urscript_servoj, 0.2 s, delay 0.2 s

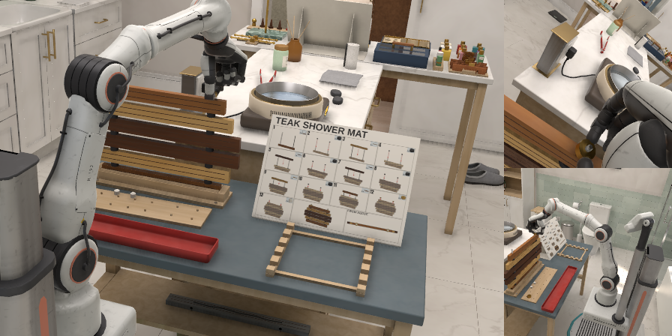R joints 13 13 70 -11 71 -36, 703 -95 314, 0 -1 -100, 100 2 0, 10, tips 24 44 155, 25 86 156, 9 64 98, -14 59 88, -31 58 79. Torso joints 284. Base. Camera -880 -625 856, 88 23 -41, 28 -96 7
servoj([0.2234, 0.2309, 1.2247, -0.1904, 1.2475, -0.6222])
rq_move(236)
set_thumb([0.024, 0.044, 0.155])
set_index([0.025, 0.086, 0.156])
set_middle([0.009, 0.064, 0.098])
set_ring([-0.014, 0.059, 0.088])
set_little([-0.031, 0.058, 0.079])
set_torso([0.284])
set_base([0.000, 0.000, 0.0000])

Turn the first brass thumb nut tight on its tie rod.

servoj([0.2205, 0.2300, 1.2252, -0.1928, 1.2477, -0.6189])
rq_move(226)
set_thumb([0.014, 0.041, 0.155])
set_index([0.035, 0.089, 0.155])
set_middle([0.009, 0.064, 0.097])
set_ring([-0.014, 0.059, 0.087])
set_little([-0.030, 0.058, 0.079])
set_base([0.000, 0.000, 0.0001])
